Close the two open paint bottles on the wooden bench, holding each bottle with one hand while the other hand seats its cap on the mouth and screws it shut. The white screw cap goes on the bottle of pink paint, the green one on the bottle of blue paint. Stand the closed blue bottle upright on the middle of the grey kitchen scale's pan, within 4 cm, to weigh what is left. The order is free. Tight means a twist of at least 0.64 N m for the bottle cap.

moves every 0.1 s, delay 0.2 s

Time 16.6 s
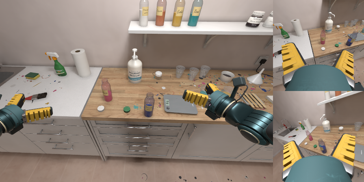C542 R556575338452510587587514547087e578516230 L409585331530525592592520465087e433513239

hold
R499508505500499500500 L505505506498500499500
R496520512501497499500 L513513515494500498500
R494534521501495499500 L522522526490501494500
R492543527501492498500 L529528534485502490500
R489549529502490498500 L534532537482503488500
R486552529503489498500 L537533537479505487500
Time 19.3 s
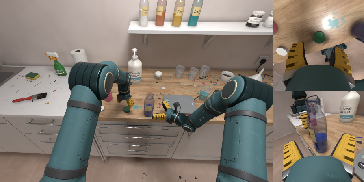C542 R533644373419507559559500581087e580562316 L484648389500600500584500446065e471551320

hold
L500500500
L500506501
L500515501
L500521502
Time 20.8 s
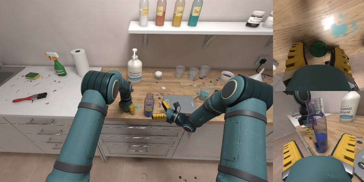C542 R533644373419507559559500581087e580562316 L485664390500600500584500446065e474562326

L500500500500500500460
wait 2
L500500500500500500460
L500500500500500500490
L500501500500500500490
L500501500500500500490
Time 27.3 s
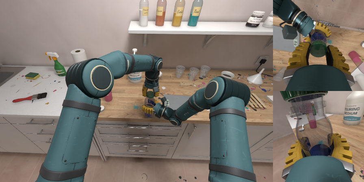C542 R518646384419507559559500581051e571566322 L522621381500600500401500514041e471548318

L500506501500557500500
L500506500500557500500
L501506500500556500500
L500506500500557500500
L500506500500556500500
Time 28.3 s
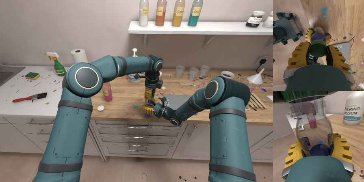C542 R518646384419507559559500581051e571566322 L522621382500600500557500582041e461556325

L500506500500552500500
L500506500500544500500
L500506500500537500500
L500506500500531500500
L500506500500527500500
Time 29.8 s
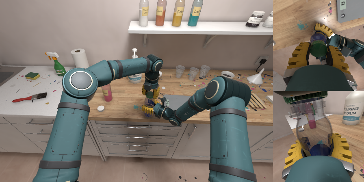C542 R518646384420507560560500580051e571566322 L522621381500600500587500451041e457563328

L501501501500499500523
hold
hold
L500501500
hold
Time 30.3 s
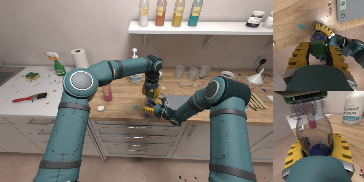C542 R518646384420507560560500580051e571566322 L522621382500600500587500451041e457563328

hold
L500495500
L500483500
L496469500502496500500
L484461502506483500500
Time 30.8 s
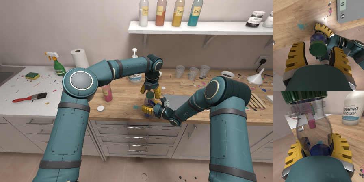C542 R518646384421507560561500580051e571566322 L522620381500600500588500452063e457563328

L470464504512470499500
L456481506517459497500
R500497501 L447498507520453494500
R501488501 L448511506519452490500e465474473
R507478502 L451517505516452487500e472481477
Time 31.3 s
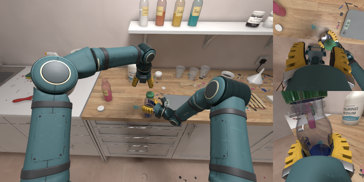C542 R518646384421507560561500580051e571566322 L508605384499598520600502499063e448548319

R520475506500503500500 L455521505512451484500e480487482
R534480511500506500500 L457524505509450482500e485492487
R548490515500510500500 L459528505504450481500
R557497518500513500500 L459530505498450480500
R560500519500515500500 L460531505493450480500
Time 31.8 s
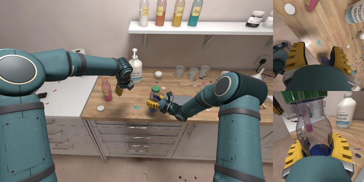C542 R528636388424507565565500576051e574559317 L483616387496592540561471574063e434539309

R559500519500516500500 L459532504489450482500
R555500518500515500500 L458533504485451485500
R550500516500513500500e510503497 L459533504483455488500
R545499514500511500500 L461532504483460492500
R540499513500509500500 L463530504486467495500
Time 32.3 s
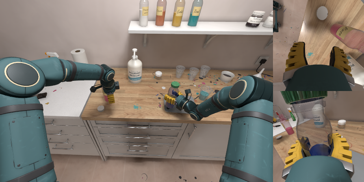C542 R559636397444507582583500556051e584560313 L461632389497598519470481594063e428545312

R536501511 L469526503491478498500
R530502509500503500500 L473522503496488499500
R523507506 L478517502
R515510505 L482513502500499500500
R509512503 L491507501
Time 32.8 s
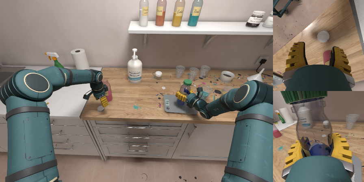C542 R578637403453507588588500547051e589564313 L444647391500600500432500573063e424558319

R503510501
hold
R499501499
hold
R500501500 L500500500
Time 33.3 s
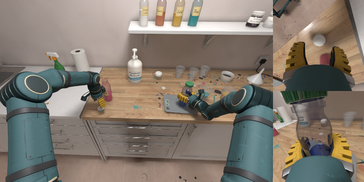C542 R581641404454507588589500547051e590569314 L441649392500600500432500573063e422560319

R500500500
hold
hold
hold
hold
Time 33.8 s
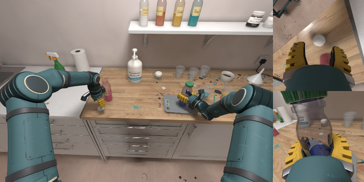C542 R581641404454507588589500547051e591569314 L441649391500600500432500573063e422560319

hold
hold
hold
R500500500500500500527 L499510501
R500501500 L499520501
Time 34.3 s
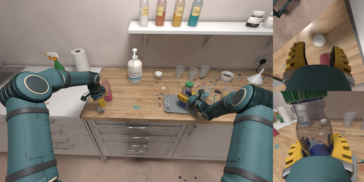C542 R581641404454507588589500547051e591569314 L441649391500600500432500573063e422560319

L499524501500500501500
L499522501
L500519501
L500517500
L500513500
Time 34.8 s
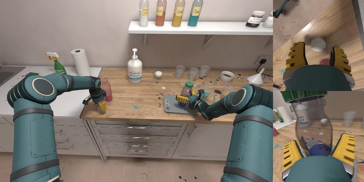C542 R581641404454507588589500547086e591569314 L440659392499600500432500573063e422565322

L500511499
hold
hold
hold
L500500500500500500460
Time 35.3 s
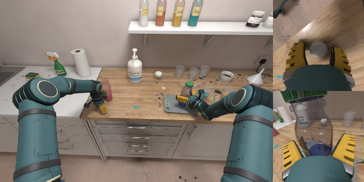C542 R581641404454507588589500547087e591569314 L440664392499600500432500573063e423569324

L500500501500500500460
L500500501500500500460
L500500500
hold
L500500500500500500460
L500500500500500500490
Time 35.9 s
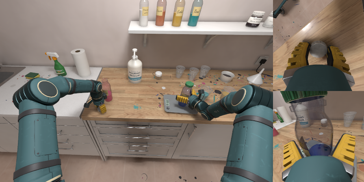C542 R581641404454507588589500547087e591569314 L440664392499600500432500573042e423569324

L500501500500500500490
L500501500500500500490
hold
hold
hold
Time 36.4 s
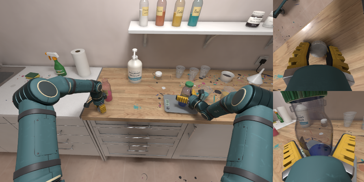C542 R581641404454507588589500547087e591569314 L440664392499600500432500573041e423569324

hold
hold
R507499488 L500486497500494500500
R515498474 L501472494500485500500
R523496460 L502463492500469500500
R525495452 L502464492500454500500
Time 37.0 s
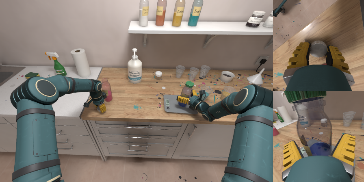C542 R583641400454507588589500546087e592568313 L440660391499600500428500569041e423567322

R521495449500499500500 L501468494500447500500
R511495450500498500500 L500470494500444500500
R483496468500497500500e498486492 L500472494500444500500e510479489
R455498491500496500500 L501473495499445500500
R437499507500495500500 L500476497499445500500
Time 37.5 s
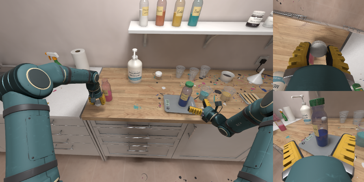C542 R592639376453507588588500547087e599559302 L441643388499600500401499489041e427552317

R436499510500494500500 L500475498500444500500
R440499508500494500500 L502475497500445500500
R439499508500495500500 L502474499500445500500
R437499509500494500500e473499516 L501475503500445500500
R438499510500494500500 L502475504500446500500
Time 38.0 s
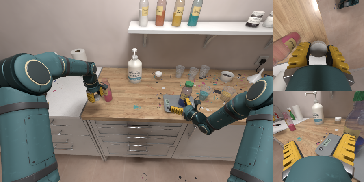C542 R560638379445507583583500555087e590556307 L441629386500600500456500410041e434542312

R437499509500494500500 L503473507500444500500
R440499508499495500500 L504473510499445500500
R440499509499494500500 L505475515499447500500e514503505
R439500510500494500500 L505477519500451500500
R438500510500494500500 L504481521500463500500
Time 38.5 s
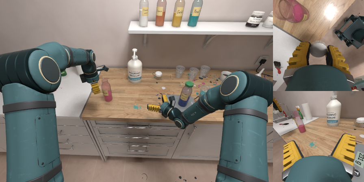C542 R527638384437507577577500563087e576557315 L443615389501600500552499415041e442538310

R438499511500495500500 L504486519500476500500
R439501513500495500500 L503493511500488501500
R441503514500495500500 L501498504
R442505517500496500500e463515511
R444506519500496499500
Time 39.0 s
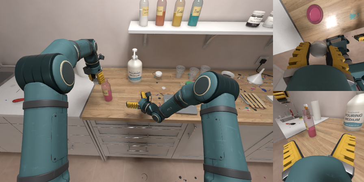C542 R495638390429507570570500571087e560561322 L445607397500600500587500450041e448542314

R450507521500497499500
R458508522500498500500
R467508520
R472509519
R478508517
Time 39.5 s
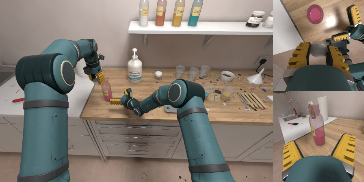C542 R471641400425507566566500575087e543572328 L445608398500600500586500450041e448542315

R485506514
R493503508
hold
hold
hold
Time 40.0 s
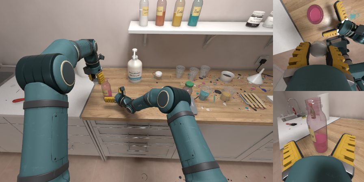C542 R460644408425507566566500575087e535581330 L445608398500600500586500450041e448542315

hold
hold
R501500501
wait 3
R491502507
R482504514
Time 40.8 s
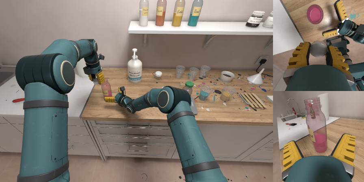C542 R460644408425507566566500575087e535581330 L445608398500600500586500450041e448542315

R477505517499499500500
R478503518
R481501515
R484500513
R487500511
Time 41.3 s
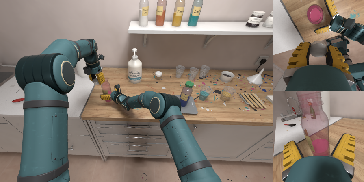C542 R451646416425508565565500576087e528589330 L445608398500600500586500450041e448542315

R490500508500500500460
R495500504500500500460
R498499502501500500460
hold
R500501500500500500460
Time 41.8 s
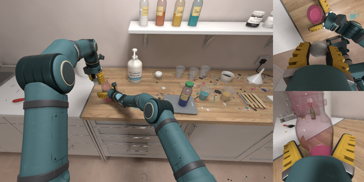C542 R446646420425508565565500576082e523596329 L445608398500600500586500450041e448542315

R500501500499500500490
R501501500500500500490
R500501500500500500490
R500501500500500500490
hold
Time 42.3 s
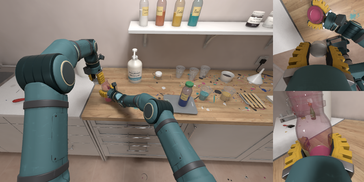C542 R446646420425507565565500576052e523597329 L445608398500600500586500450041e448542315

hold
hold
R501500499 L501500502500499499500
R503495493500498500500 L507501509500491500500
R506490487500497500500 L512502516500483500500
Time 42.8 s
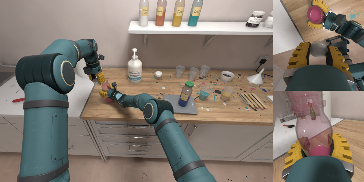C542 R446646420425507565565500576051e523597330 L445608398500600500586500450041e448542315

R509491484500496500500 L516502519500480500500
R509497482500495500500e510482500 L514504517500481500500
R506505486 L511505513500486500500
R503507492 L507506510501492500500
R501505497 L504503506
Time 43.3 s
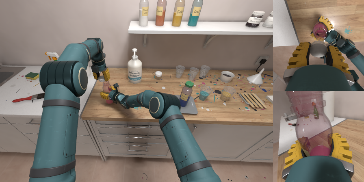C542 R449644413421508561561500579051e527589330 L450609405500600500597500474041e453550321

hold
hold
R500500500
hold
hold
L501504501
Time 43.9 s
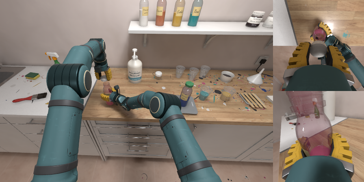C542 R450646411421507560560500580051e528588330 L453610407500600501598500481041e455553323

L503511503
L503516503
L501516502
L500514501
L500511500
L500509500500501500500
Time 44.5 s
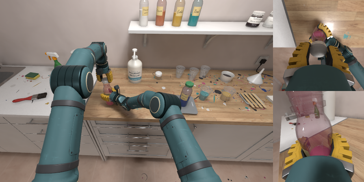C542 R450646411421507560560500580051e528588330 L453615408500600500598500481041e455556324

L500508500500504500500
L500507500500509500500
L500506500500515500500
L500506500500514500500
L500506500499508500500
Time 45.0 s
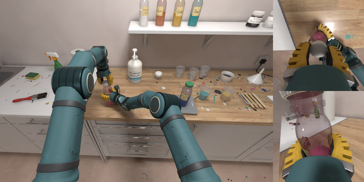C542 R450646411421507560561500580051e528589330 L454620409501600501597500475041e455557325

hold
hold
L499506499500523500500
L499506500500545500500
L499506500499555500500
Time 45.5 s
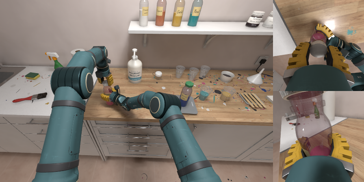C542 R450646411421507560561500580051e528589330 L454620409500600500593500462041e455557325

L499506500499557500500
L500507500500557500500
L499506500500556500500
L499506500499557500500
L499506500499558500500
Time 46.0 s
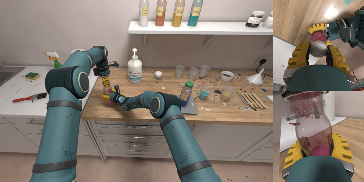C542 R450646411421507560561500580051e528589330 L454620409501600500536500407041e450557325

L499506500500556500500
L499506500500556500500
L499506500500556501500
L499506500500557501500
L499506500500556500500
